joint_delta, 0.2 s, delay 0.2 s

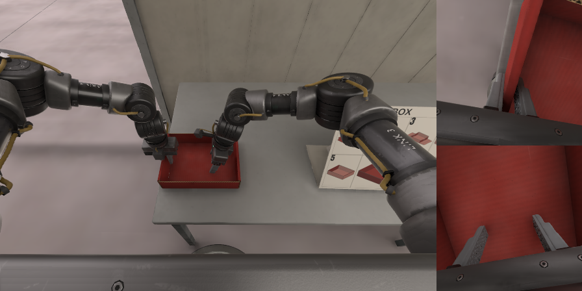R joints 78 6 -105 86 -58 -7 77, 489 19 817, 0 26 -96, 100 -1 0, 73. L joints 88 25 -118 100 -61 -6 -16, 489 195 823, 0 -2 -100, 0 -100 2, 16. Torso joints 761. Base. Head 0 55. Camera 120 -1 1446, 58 0 -82, 0 -100 0

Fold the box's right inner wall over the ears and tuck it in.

R493498495490506497492500 L501495498495493500502491
